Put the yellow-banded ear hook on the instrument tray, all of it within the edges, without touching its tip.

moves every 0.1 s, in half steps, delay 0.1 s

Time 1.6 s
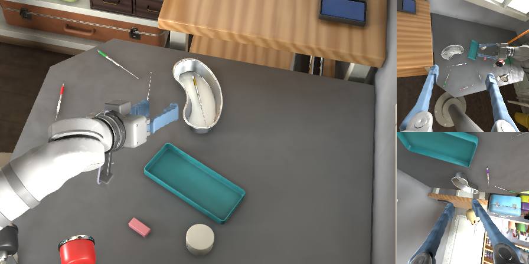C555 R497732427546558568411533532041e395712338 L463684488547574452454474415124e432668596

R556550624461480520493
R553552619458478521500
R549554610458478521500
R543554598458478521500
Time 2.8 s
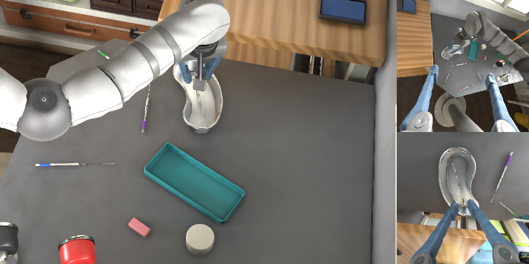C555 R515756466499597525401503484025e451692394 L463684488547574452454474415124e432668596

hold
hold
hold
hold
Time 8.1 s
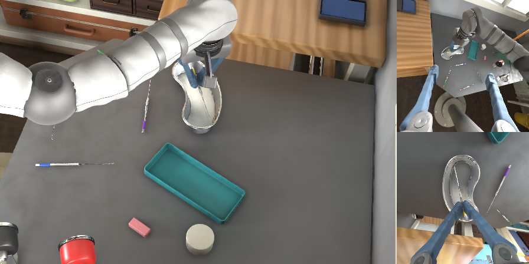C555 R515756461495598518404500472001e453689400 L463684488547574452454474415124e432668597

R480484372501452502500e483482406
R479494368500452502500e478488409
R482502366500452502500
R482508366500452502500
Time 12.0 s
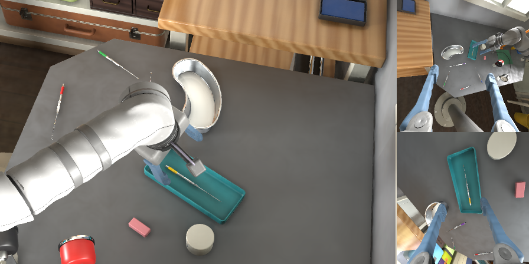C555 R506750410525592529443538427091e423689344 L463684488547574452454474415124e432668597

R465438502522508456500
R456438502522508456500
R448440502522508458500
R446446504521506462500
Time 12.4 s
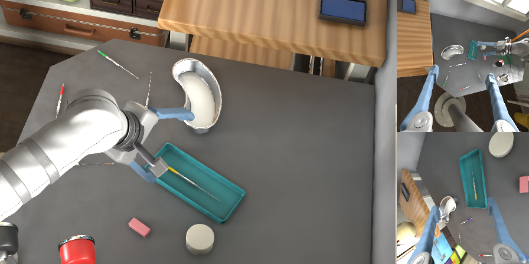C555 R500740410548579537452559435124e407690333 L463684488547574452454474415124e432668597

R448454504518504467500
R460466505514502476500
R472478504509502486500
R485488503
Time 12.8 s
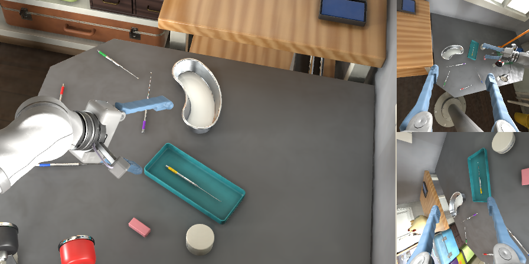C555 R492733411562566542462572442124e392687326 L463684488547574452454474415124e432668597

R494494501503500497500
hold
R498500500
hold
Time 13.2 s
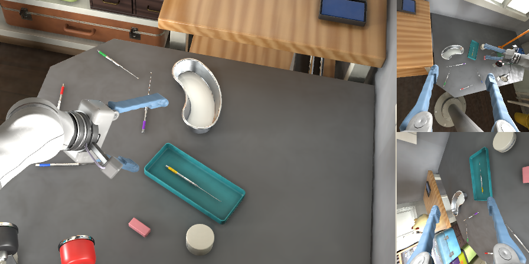C555 R491732411563564543463574444124e390686325 L463684488547574452454474415124e432668597

hold
hold
hold
hold
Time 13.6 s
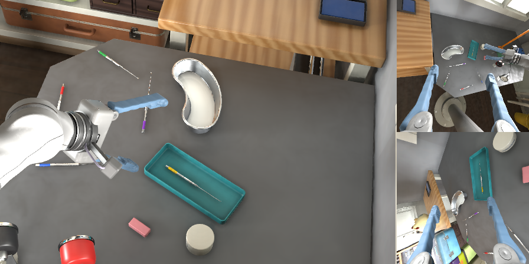C555 R491732411563564543463574444124e389686325 L463684488547574452454474415124e432668596

hold
hold
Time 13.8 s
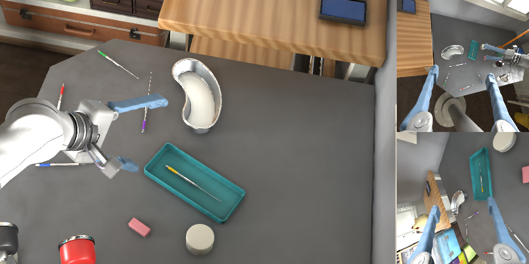C555 R491732411563564543463574444124e389686325 L463684488547574452454474415124e432668596

hold
hold
hold
hold
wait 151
done
